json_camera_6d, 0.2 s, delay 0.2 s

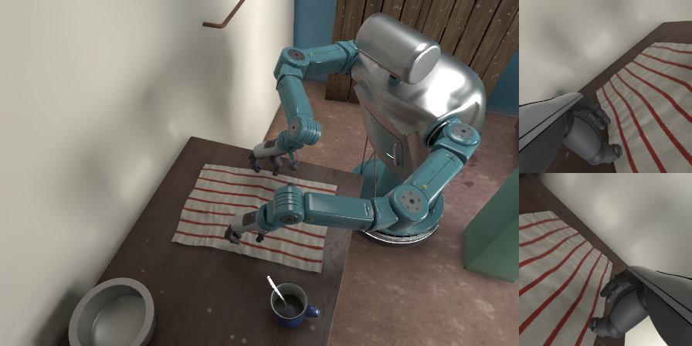R 22 -8 1092, 4 61 79, -93 -27 25, 40, tips 15 19 124, 21 74 125, 4 74 125. L -30 174 946, 5 62 78, 99 6 -10, 39, tips 15 -20 124, 21 -74 125, 4 -74 125. Camera 903, -5 -62 -78
{"right": {"position": [0.022, -0.008, 1.092], "rotation": [-0.366, 0.746, -0.557, -0.930, -0.268, 0.252], "gripper": 0.040, "thumb": [0.015, 0.019, 0.124], "index": [0.021, 0.074, 0.125], "middle": [0.004, 0.074, 0.125]}, "left": {"position": [-0.030, 0.174, 0.946], "rotation": [0.106, -0.784, 0.612, 0.993, 0.056, -0.101], "gripper": 0.039, "thumb": [0.015, -0.020, 0.124], "index": [0.021, -0.074, 0.125], "middle": [0.004, -0.074, 0.125]}}

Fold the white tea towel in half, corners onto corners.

{"right": {"position": [0.020, -0.004, 1.097], "rotation": [-0.365, 0.746, -0.557, -0.930, -0.267, 0.252], "gripper": 0.056, "thumb": [0.015, 0.011, 0.124], "index": [0.021, 0.082, 0.125], "middle": [0.004, 0.082, 0.125]}, "left": {"position": [-0.033, 0.171, 0.960], "rotation": [0.145, -0.781, 0.608, 0.988, 0.086, -0.125], "gripper": 0.056, "thumb": [0.015, -0.011, 0.124], "index": [0.021, -0.082, 0.125], "middle": [0.004, -0.082, 0.125]}}
